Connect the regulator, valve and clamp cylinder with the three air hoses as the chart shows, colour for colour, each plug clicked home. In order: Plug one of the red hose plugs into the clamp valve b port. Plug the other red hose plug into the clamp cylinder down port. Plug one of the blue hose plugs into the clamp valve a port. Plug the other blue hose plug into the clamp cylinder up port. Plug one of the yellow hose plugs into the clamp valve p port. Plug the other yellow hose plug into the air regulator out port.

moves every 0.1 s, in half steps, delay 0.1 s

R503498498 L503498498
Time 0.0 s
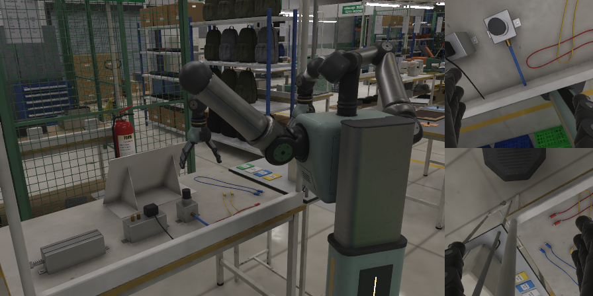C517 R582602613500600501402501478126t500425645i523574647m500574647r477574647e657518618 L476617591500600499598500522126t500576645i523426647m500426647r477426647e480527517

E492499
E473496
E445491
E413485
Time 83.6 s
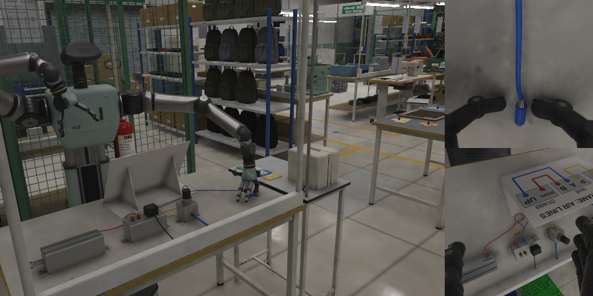C517 R349584619530594517582466546126t500425645i523574647m500574647r477574647e255524580 L533688661509599486555507583025t500522627i523397629m500479631r477398629e474582711

hold
Lm500505500
Lt500497502m500505500
Lm500505500
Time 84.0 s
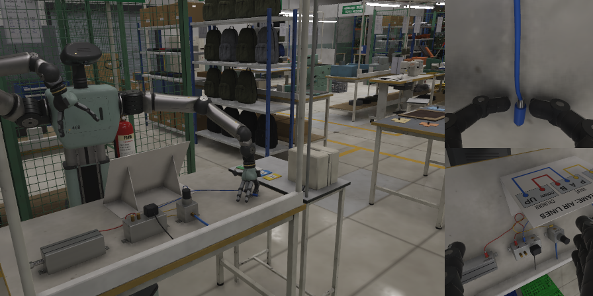C517 R349583619530594517582466546126t500425645i523574647m500574647r477574647e255524580 L533688661509599487555507583018t500520627i523397629m500484631r477398629e474582711

Lm500505500
Lt500497501m500505500
Lt500497501m500505500
Lt500497501m500505500
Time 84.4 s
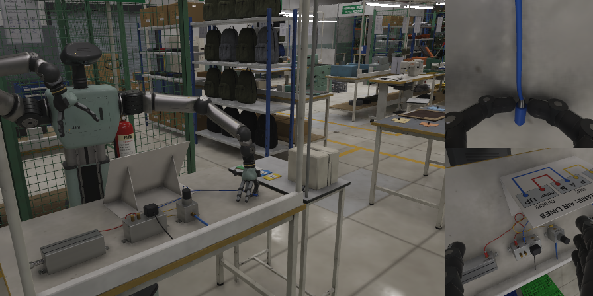C517 R349583619530594517582466546126t500425645i523574647m500574647r477574647e255524580 L533688661509599486555507583010t500517628i523397629m500489631r477398629e474582711

Lt500501501m500501499
Lt500499500i500503503m500504498r500502502
Lt500497499i500506505m500506496r500506505
L496504501m500507496
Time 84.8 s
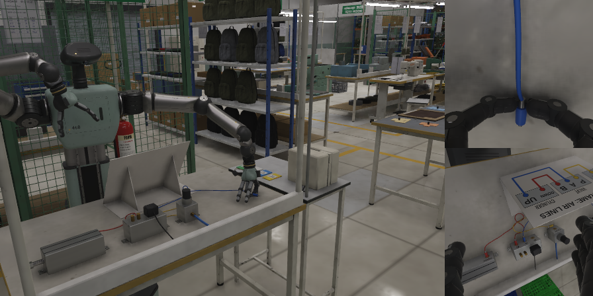C517 R349583619530594517582466546126t500425645i523574647m500574647r477574647e254524580 L533688661508599486555507583008t500517627i523398630m500491630r477398630e474582711

Lt500496499i500506505m500508496r500506505
Lt500496500i500506505r500506505
Li500506505r500507505
Lt500496500i500506505m500506497
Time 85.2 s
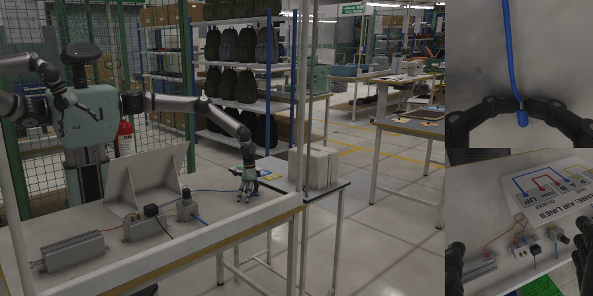C517 R349583619530594517582466546126t500425645i523574647m500574647r477574647e254524580 L533688661508599486555507583006t500516627i523403634m500493629r477405636e474582711

Li500506505r500505503
L496500501t500494499i500507505m500508496r500505503
L496486501t500492497m500512493r500506504
L496466501r500506503
L486446499500504500500t500493497i500504503m500512493
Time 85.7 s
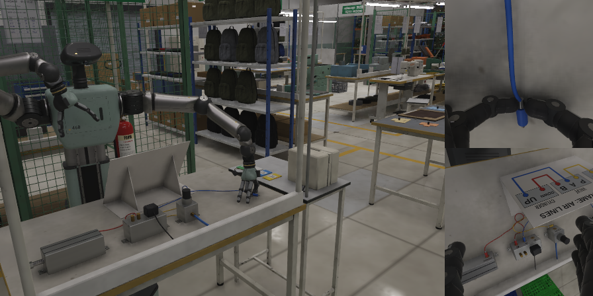C517 R349584619530594517582466546126t500425645i523574647m500574647r477574647e254525580 L532687660508599486555508583005t500515628i523407637m500492630r477413641e474581712

L467438491498510501500t500496498i500503502m500508496
L431450480495518504500t500497499m500506497r500504502
L398464466494528508500t500496499i500501500m500507497r500505502
L380472460492532509500
